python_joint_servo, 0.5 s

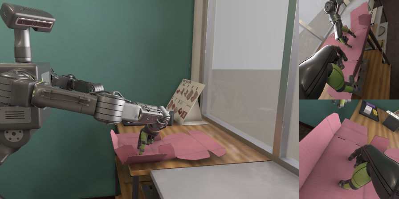R joints 81 20 -99 64 128 -61 -52, 492 -17 18, -29 2 -96, 6 100 0, 44, tips 15 5 125, 15 83 126, 7 44 72, -10 40 65, -21 39 59. L joints 49 74 -62 134 69 -41 7, 374 164 84, 12 -15 -98, -60 78 -20, 28, tips 16 -17 106, 16 -76 108, 6 -44 74, -10 -40 66, -22 -39 60. Torso joints 350. Base. Camera 303 -1099 444, 20 96 -17, 98 -20 2
right.servo_j([1.408, 0.353, -1.729, 1.110, 2.242, -1.072, -0.910])
right.gripper.move(0.044)
right.move_thumb(0.015, 0.005, 0.125)
right.move_index(0.015, 0.083, 0.126)
right.move_middle(0.007, 0.044, 0.072)
right.move_ring(-0.010, 0.040, 0.065)
right.move_little(-0.021, 0.039, 0.059)
left.servo_j([0.857, 1.290, -1.083, 2.334, 1.199, -0.713, 0.125])
left.gripper.move(0.028)
left.move_thumb(0.016, -0.017, 0.106)
left.move_index(0.016, -0.076, 0.108)
left.move_middle(0.006, -0.044, 0.074)
left.move_ring(-0.010, -0.040, 0.066)
left.move_little(-0.022, -0.039, 0.060)
torso.move(0.350)
base.move(0.000, 0.000, 0.000)

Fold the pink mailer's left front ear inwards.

right.servo_j([1.394, 0.344, -1.742, 1.100, 2.234, -1.071, -0.912])
right.gripper.move(0.048)
right.move_thumb(0.015, 0.004, 0.125)
right.move_index(0.015, 0.090, 0.126)
left.servo_j([0.778, 1.103, -1.154, 2.319, 0.806, -0.803, 0.420])
left.gripper.move(0.027)
left.move_index(0.016, -0.076, 0.107)
left.move_little(-0.021, -0.039, 0.060)
